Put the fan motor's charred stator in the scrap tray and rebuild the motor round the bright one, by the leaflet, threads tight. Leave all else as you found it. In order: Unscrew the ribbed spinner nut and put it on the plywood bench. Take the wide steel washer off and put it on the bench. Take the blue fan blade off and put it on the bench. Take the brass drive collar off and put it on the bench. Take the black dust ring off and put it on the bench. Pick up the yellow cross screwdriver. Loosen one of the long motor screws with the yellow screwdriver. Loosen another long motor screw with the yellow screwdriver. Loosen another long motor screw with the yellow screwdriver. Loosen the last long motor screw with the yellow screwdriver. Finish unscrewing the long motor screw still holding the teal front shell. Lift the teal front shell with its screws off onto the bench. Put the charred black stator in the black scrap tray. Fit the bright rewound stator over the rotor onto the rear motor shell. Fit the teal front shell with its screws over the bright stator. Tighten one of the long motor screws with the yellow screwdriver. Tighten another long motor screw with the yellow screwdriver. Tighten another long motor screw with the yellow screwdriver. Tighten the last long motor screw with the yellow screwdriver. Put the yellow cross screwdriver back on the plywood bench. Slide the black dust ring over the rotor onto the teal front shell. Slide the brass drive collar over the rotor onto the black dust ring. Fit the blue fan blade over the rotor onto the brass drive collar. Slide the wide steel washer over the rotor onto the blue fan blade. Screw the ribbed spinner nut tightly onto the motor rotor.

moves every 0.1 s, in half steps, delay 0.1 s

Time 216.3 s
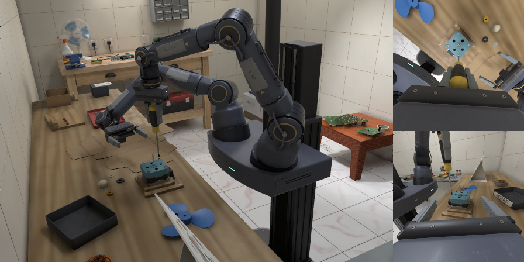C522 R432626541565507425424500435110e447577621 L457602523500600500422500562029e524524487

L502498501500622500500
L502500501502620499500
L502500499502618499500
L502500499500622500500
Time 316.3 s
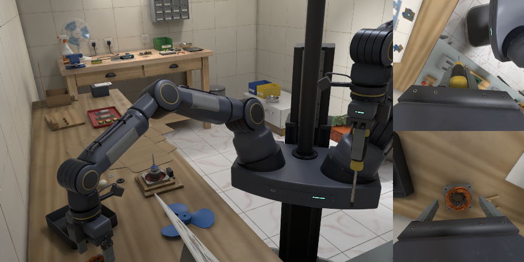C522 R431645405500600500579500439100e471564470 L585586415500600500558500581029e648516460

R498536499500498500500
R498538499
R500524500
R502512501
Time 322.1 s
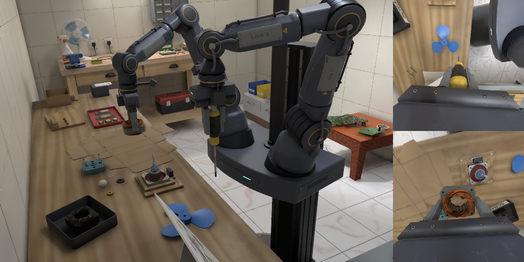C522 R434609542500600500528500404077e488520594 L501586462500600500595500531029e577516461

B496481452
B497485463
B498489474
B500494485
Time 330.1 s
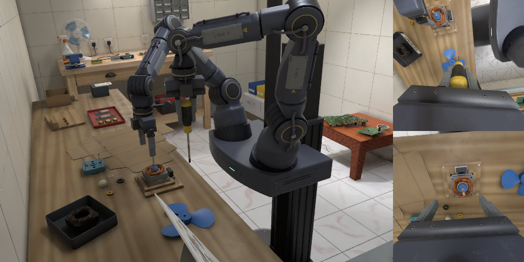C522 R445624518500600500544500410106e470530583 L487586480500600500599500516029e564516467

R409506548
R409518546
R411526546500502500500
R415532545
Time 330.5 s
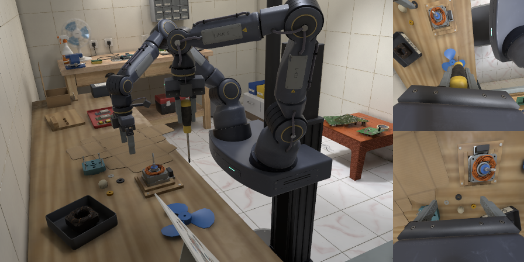C522 R425628528501600500543499410106e464536587 L487586480500600500599500516029e564516467

R415534545501502502500e461542510
R414534543
R411534546
R415534545
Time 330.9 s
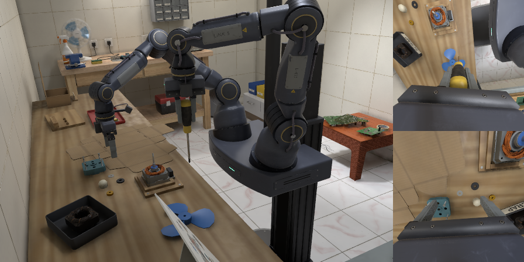C522 R406636537500600500542500409106e456545589 L487586480500600500599500516029e564516467

R416534542501502502500
R421534539
R430532535
R458520523
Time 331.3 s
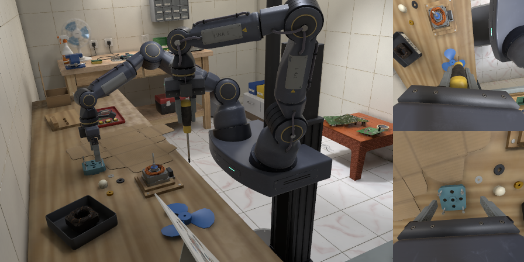C522 R388643545500600500541500409106e449557588 L487586480500600500599500516029e564516467

hold
hold
hold
hold
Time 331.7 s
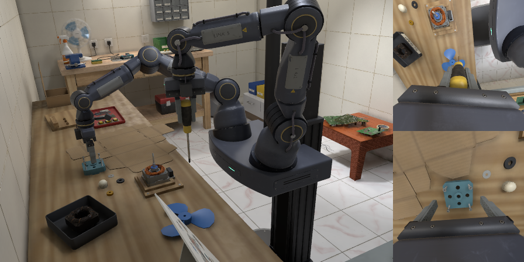C522 R387644546500600500541500409106e448558588 L487586480500600500599500516029e564516467

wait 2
R502518499
R502538499
R500548500
R500542500
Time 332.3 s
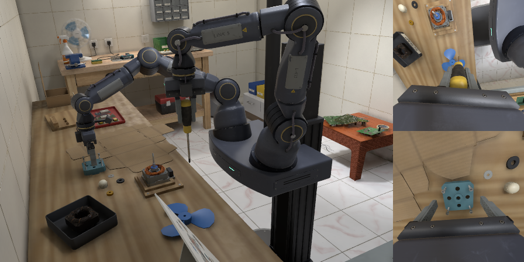C522 R387648546500600500541500409106e447560587 L487586480500600500599500516029e564516467

R502538499
R504528501
R502514501
hold
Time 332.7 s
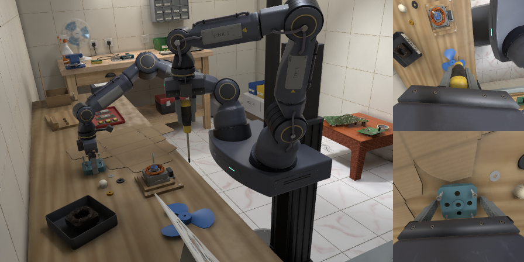C522 R387657546500600500541500409106e445564587 L487586480500600500599500516029e564516467

R502498499
R502498499500500500460
R502498499500500500460
R502498499500500500460
hold
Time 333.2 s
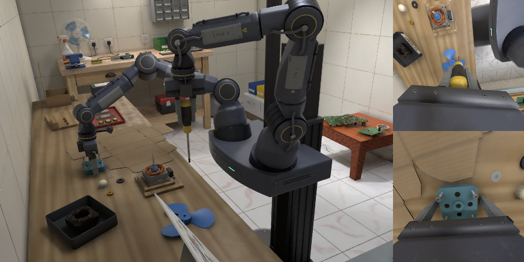C522 R387657546500600500541500409098e445564586 L487586480500600500599500516029e564516467

R502498499500500500460
R502498501500500500460
R502498501500500500490
R502498501500500500490
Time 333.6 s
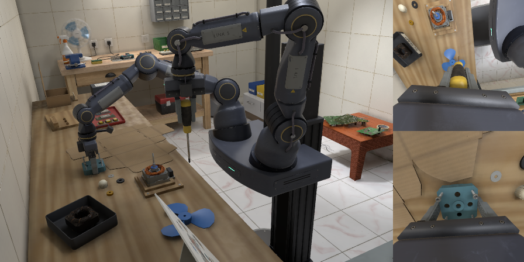C522 R387657546500600500541500409084e445564586 L487586480500600500599500516029e564516467

R502498499500500500490
hold
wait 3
R502484501500508500500
R502466501500516500500
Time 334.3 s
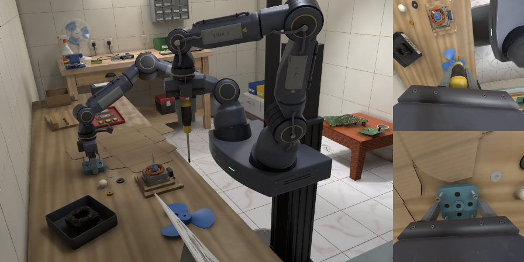C522 R387656546500600500539500408084e445564586 L487586480500600500599500516029e564516467

R502436499500526500500e514472505
R504412499500536500500e517462504
R517406494500544500500
R537416482500548500500
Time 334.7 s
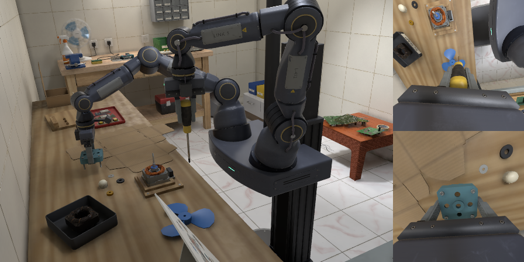C522 R388640546500600500515500401084e450555587 L487586480500600500599500516029e564516467

R562438469500548500500
R581454461500548500500
R594460455500550500500
R594462455500548500500
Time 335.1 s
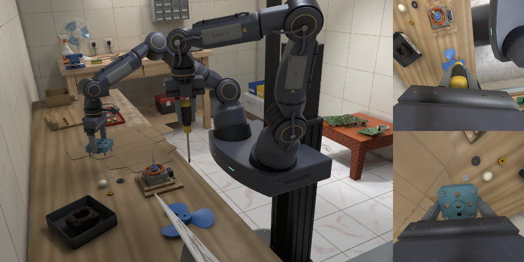C522 R401630539499600500483500402084e456544586 L487586480500600500599500516029e564516467

R594464457499548498500
R596462455498550499500
R592462456500548500500
R594464455500548500500e543466491
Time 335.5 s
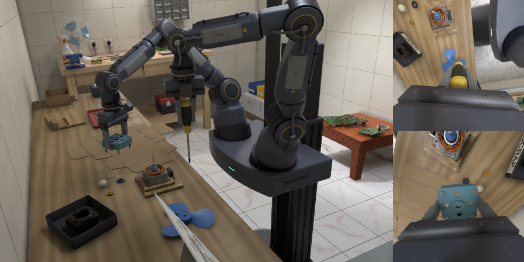C522 R424622528500600500445500417084e470530583 L487586480500600500599500516029e564516467

R596470455500548500500
R598474454498550499500
R594482455499548498500
R585492460500542500500
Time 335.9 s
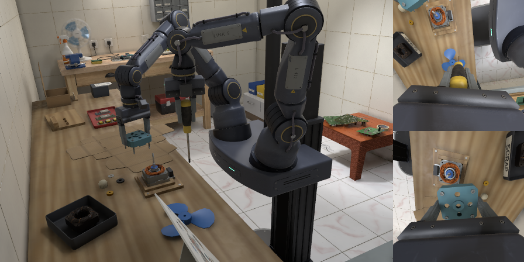C522 R444617519500600500419500441084e479524580 L487586480500600500599500516029e564516467

R564496469500532500500
R541498481500520500500
R519498493499510498500
hold
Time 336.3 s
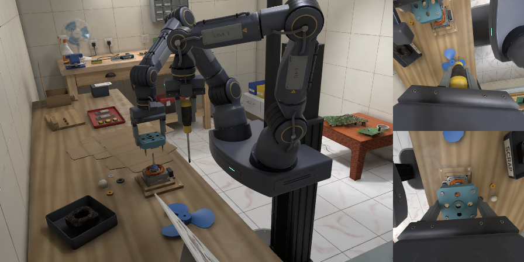C522 R454617514500600501410500456084e483522577 L487586480500600500599500516029e564516467

R502498501498500501500
R501498502
hold
hold
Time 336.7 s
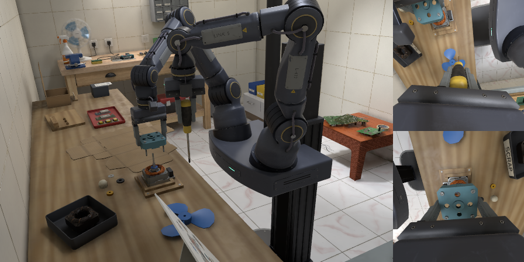C522 R454617514500600500410500456084e483522578 L487586480500600500599500516029e564516467

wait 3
R502510501
R502526501
R502542501
R500548500
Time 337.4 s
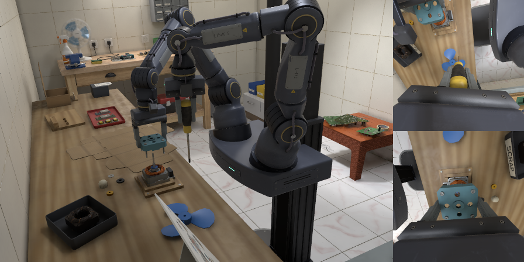C522 R454621514500600500410500456084e481523576 L487586480500600500599500516029e564516467

R500548500
R501542502
R502534501
R502528501
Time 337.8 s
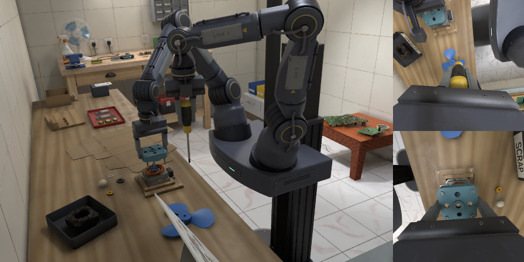C522 R454631514500600500410500456084e478526572 L487586480500600500599500516029e564516467

R502528501
R501530502
R501528502
R501520502
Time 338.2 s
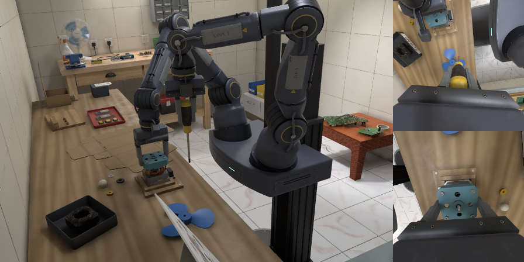C522 R454638514500600500410500456084e476528569 L487586480500600500599500516029e564516467

R502510501
hold
hold
hold
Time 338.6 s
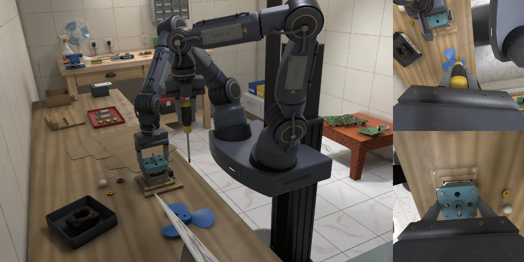C522 R454640514500600500410500456084e476529568 L487586480500600500599500516029e564516467

hold
R500500500
R500504500
R501506502
R502506501e492506500
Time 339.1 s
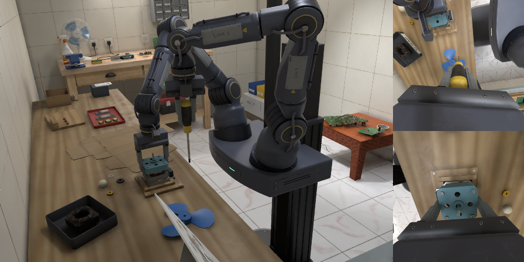C522 R454641514500600500410500456084e475529568 L487586480500600500599500516029e564516467

R502506501
hold
hold
hold
